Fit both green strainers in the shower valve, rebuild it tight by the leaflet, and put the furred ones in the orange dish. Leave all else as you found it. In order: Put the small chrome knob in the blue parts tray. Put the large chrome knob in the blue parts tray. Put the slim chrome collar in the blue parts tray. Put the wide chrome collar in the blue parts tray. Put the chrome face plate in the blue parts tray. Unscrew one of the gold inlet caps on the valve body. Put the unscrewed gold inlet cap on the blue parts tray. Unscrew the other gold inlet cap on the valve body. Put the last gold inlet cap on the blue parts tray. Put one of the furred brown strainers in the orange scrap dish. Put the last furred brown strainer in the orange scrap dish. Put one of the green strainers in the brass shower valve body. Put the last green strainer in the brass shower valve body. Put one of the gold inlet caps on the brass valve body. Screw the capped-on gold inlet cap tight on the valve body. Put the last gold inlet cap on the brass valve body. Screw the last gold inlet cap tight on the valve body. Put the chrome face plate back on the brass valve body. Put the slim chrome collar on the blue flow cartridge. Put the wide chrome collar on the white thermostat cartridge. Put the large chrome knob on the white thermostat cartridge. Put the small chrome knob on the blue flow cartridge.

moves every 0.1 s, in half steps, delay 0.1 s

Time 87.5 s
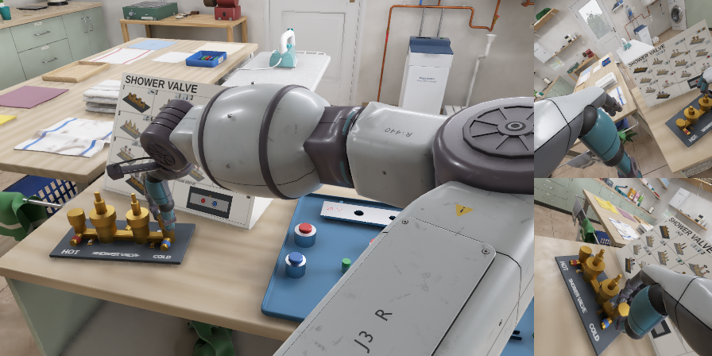C531 R446618412501600500453500588021t522537653i534579655m509578654e549544320 L358557413501600500478500403119t521514652i530370654m506370654e268566341

hold
Rt501518495i499491497m500491497
R500500500500502500500t500504499i500498499m500498499
R500500500500504500500t500499500i500501500m500501500
R500500500500506500500
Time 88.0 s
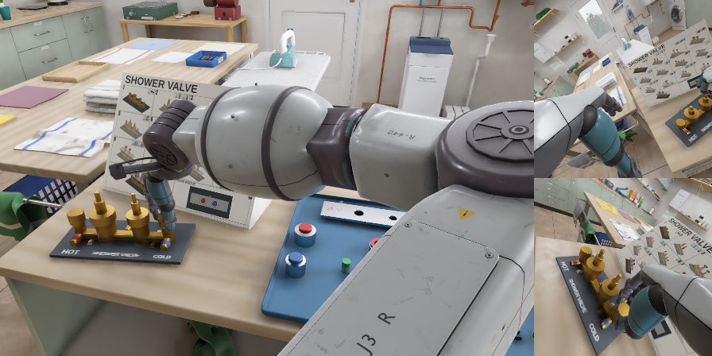C531 R446618412500600500455500589025t522535653i534580655m509579655e549544320 L358557413501600500478500403119t521514652i530370654m506370654e268566341

R500500500500514500500i499501500m500501500
R499500498500526500500t500499500
R499500498500550500500t500498500i500502500m500502500e482494516
R499500498500572500500i500502500
R497500499500586500500i500502500m500501499e448474541
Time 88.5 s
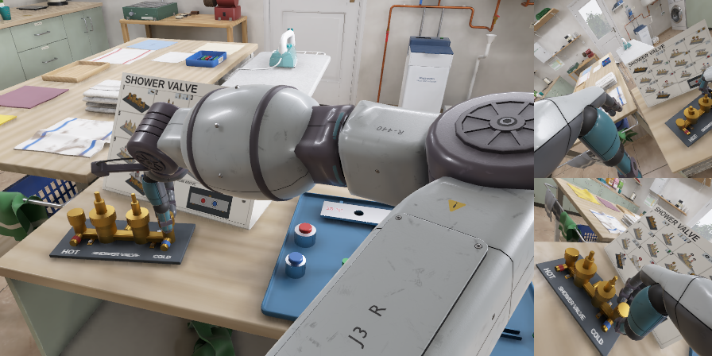C531 R446618412499600500488500599029t522533653i534583655m509581655e546542323 L358557413501600500478500403119t521514652i530370654m506370654e268566341

R497500499499596498500t501500500
R498500501501600497500t500501500e413466561
R498500501500602496500i500499500m500501500
R498498501500602496500e402482563
R498500501500602496500e403492560
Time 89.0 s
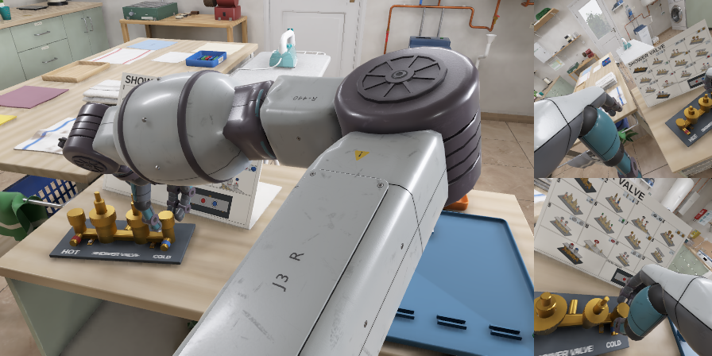C531 R446618412498600500570501572029t522533653i533583655m509583654e526536337 L358557413501600500478500403119t521514652i530370654m506370654e268566341

R498500501500576496500
R497500499498536497500
hold
R502500499499502498500t500499500
hold
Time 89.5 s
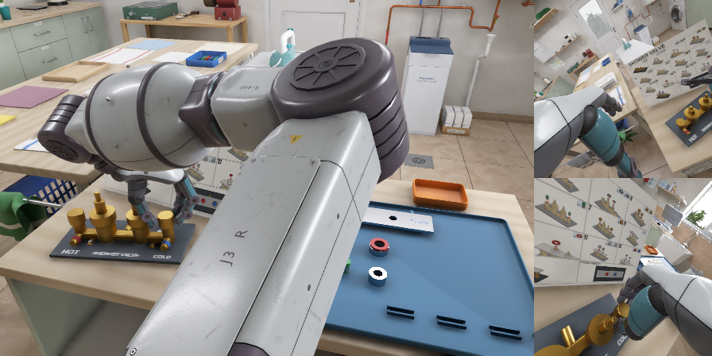C531 R446618412500600500590500544029t522533653i533583655m509583654e517537343 L359557413501600500478500403119t521514652i530370654m506370654e268566341

Ri500499500
R498500501t500504500i500496500m500497500
R498500501500498500500i500495500m500496500
R500500500500496500500t500504500i500494500m500496500
R500500500500494500500t500499500i500498499m500501500
